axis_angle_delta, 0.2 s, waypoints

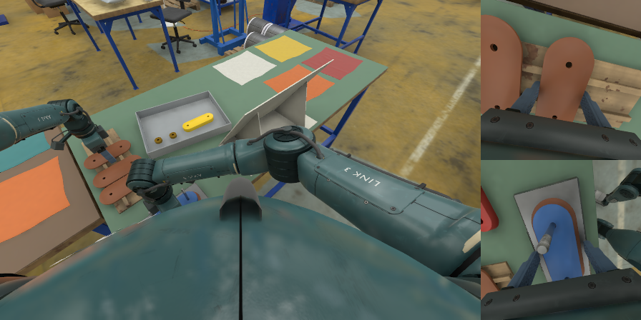R 296 202 876, 0 0 -100, -74 -67 0, 80. L 524 510 860, 1 0 -100, 74 67 0, 71. Base. Head 0 55. Camera 101 0 1422, 57 0 -82, 0 -100 0

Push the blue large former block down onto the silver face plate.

right position: 0.0 0.0 2.0; rotation: -0.26 -0.27 -0.93 0.1
left position: -0.1 -0.1 0.9; gripper: 6.1
base: 0.0 0.0 0.0
head: 0.0 -0.1
